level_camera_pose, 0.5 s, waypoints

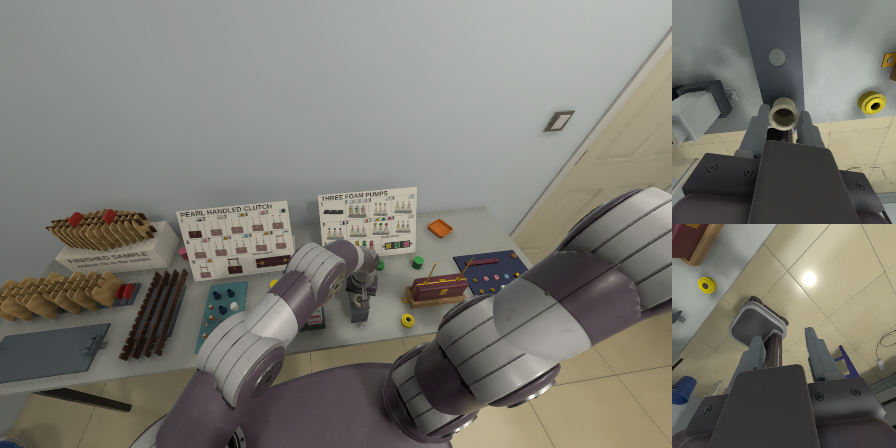R 434 609 203, 0 100 0, 90 0 -44, 53. L 79 786 395, 0 100 -1, 98 0 -18, 38. Base. Camera 910, 0 73 69, 100 0 0
R609652301500600500590500456053 L520697349500600499598500482038 B500500500

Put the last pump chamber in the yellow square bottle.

L518670349500600499598500482034
